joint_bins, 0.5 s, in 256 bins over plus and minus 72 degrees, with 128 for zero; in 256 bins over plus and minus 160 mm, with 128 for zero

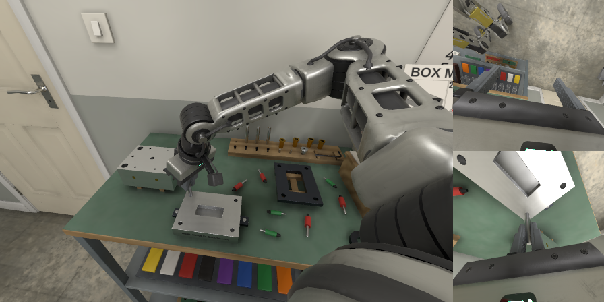R joints 110 52 -120 119 -101 62 -124, 441 -198 77, 29 7 -95, -22 98 0, 11. L joints 137 65 -116 123 115 -94 9, 336 260 223, 0 0 -100, 72 69 0, 110. Torso joints 392. Base. Head -40 36. Camera 108 -56 441, 62 -51 -59, -64 -77 0

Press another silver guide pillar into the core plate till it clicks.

130 129 129 128 131 130 127 63 128 128 128 128 128 128 128 255 128 128 128 128 128 128
